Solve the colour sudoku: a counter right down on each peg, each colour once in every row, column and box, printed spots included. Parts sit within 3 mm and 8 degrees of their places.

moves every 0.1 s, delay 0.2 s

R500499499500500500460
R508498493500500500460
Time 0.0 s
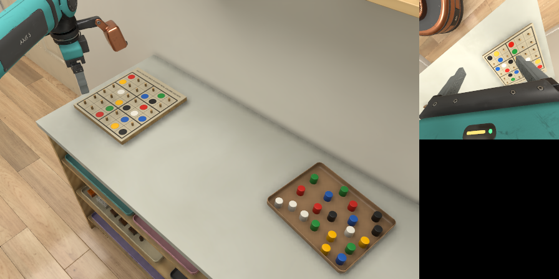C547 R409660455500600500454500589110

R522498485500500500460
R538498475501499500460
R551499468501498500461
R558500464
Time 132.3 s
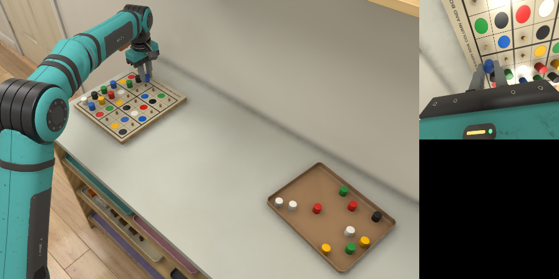C547 R440708521500600499434500425020

hold
hold
R500499499
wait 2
R501498498
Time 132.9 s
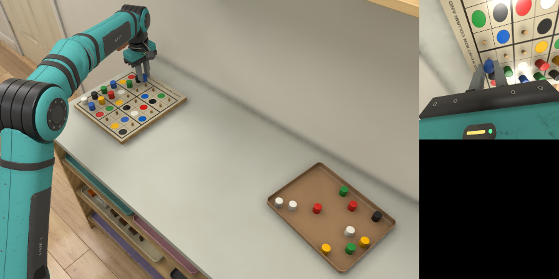C547 R438708522500600500434500425020

hold
hold
hold
hold
R500500499
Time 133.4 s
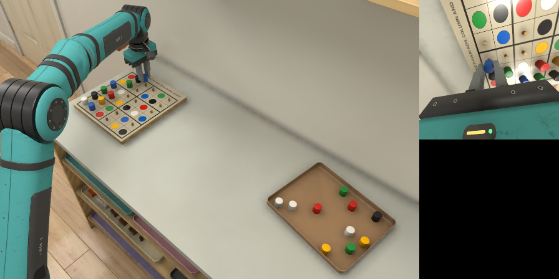C547 R439708521500600500434500425020

R499502499
R499504499
R499505499
R500506499
R500506499
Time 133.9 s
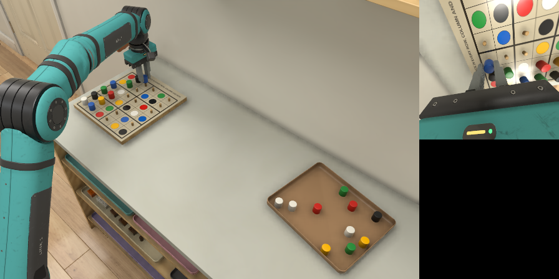C547 R439709521500600500434500425020

R500506499
R499505499
R499505499
R499505499
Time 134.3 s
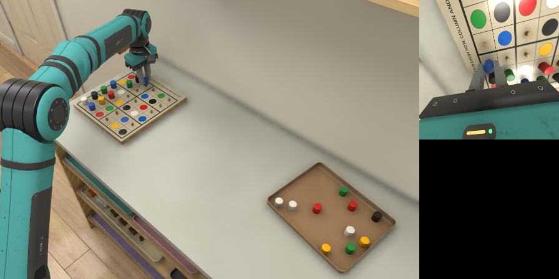C547 R439712521500600500434500425020

R500506499
R500505499
hold
hold
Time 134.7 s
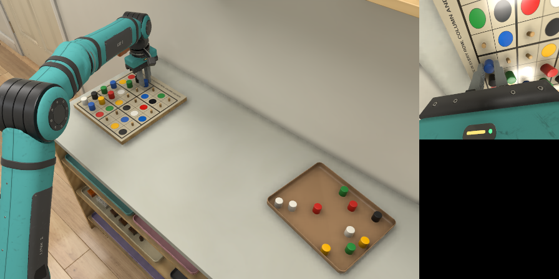C547 R439714521500600500434500425020

R500500499500500500510
hold
hold
R499498498
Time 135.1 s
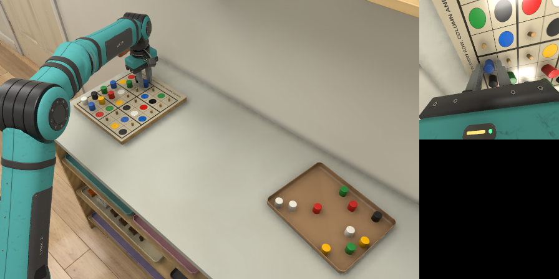C547 R439715522500600500434500425030

R499495498
R500484498
R504473495
R517469482
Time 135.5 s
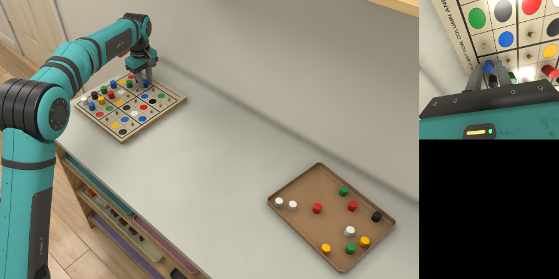C547 R439715521500600500434500425030

R532474468
R544483456500499500500
R548490451
R550496449500499500500
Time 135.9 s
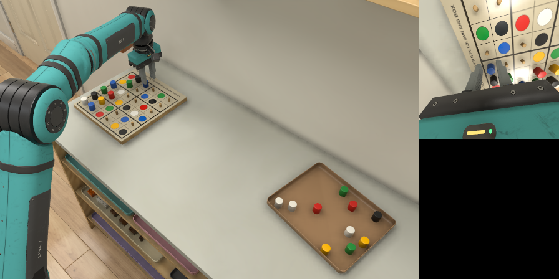C547 R443707517500600500434500425030

R550498449500499500500
R551498449500498500500
R550498449
R550498448
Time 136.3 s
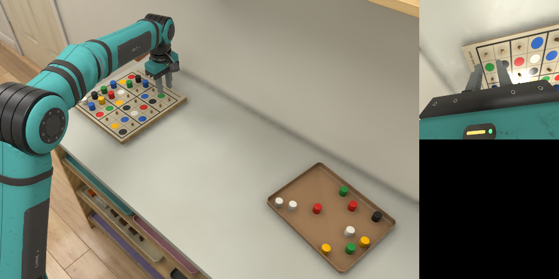C547 R459705501500600500435500424030

R551498448500499499500
R551498449
R551498449500498500500
R550498449
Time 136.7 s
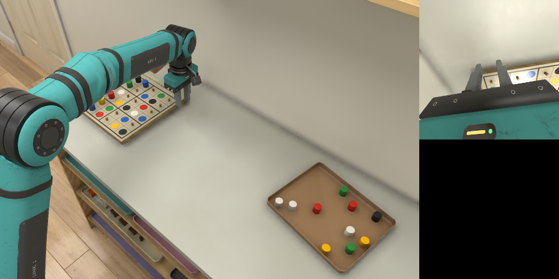C547 R478705483500600501436500423030

R550498449499498500500
R550499449
R551499449499499499500
R551498448500499499500
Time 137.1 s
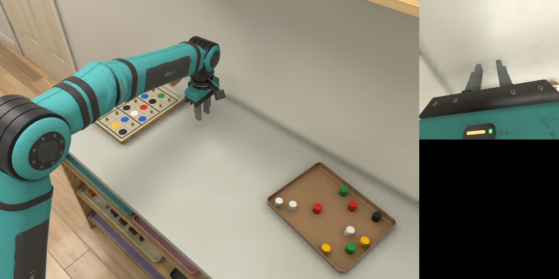C547 R495705467499600500438500422030

R551498448500498499500
R551499448
R551499449
R551498449500499500500
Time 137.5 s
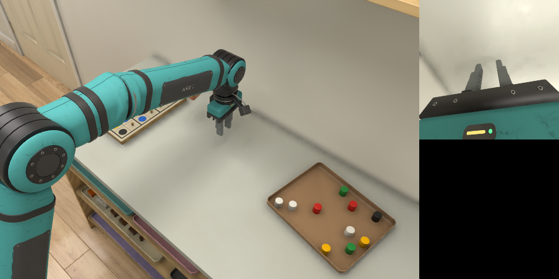C547 R512705450500600500439500420030

R551498449
R551498449500498500500
R551499449
R551499448499498499500
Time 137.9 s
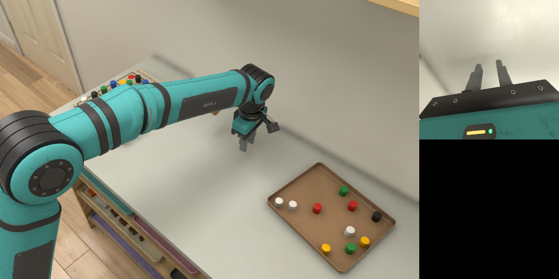C547 R529705434499600501440500420030

R551499448
R550499448499499499500
R550499449500499499500
R551498449500498499500
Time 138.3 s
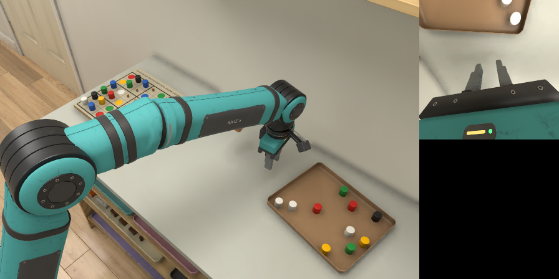C547 R546705417500600500442500418030

R551498449
R551499449
R550499450499499500500
R550500449499498500500
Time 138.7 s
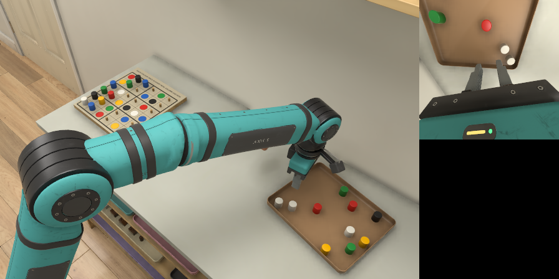C547 R563705401500600501444501417030

R550502450
R548507451
R544512455500499499500
R534517465
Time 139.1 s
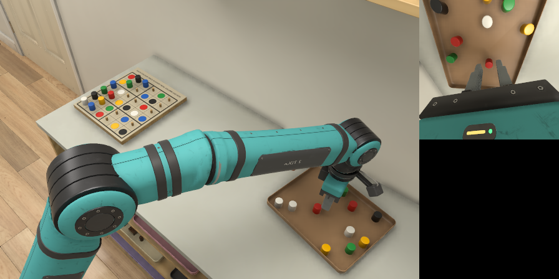C547 R580706384499600500445500416030

R524520476500499499500
R513515487
R505508494
hold
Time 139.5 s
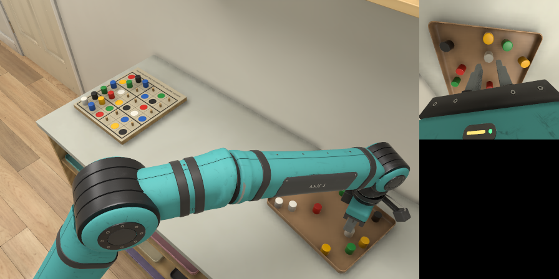C547 R591711374500600501446500416030

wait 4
R499499501
R498499502
hold
hold
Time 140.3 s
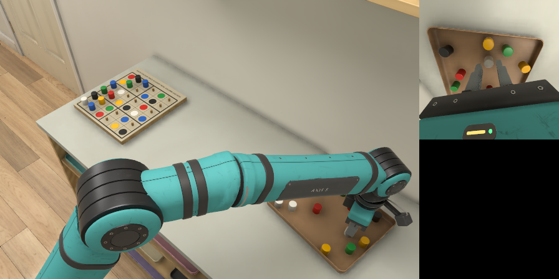C547 R592713372500600500446500416030

hold
R499498500
hold
R499500500
R499507500
R500515500
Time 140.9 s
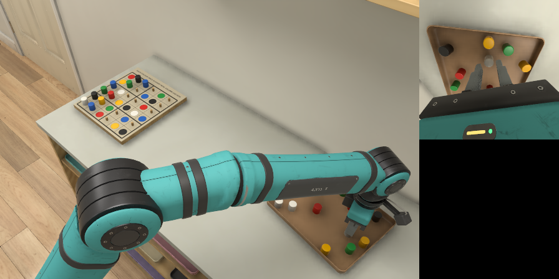C547 R592713373500600500446500416030

R500517500
R500514500
R499508500
hold
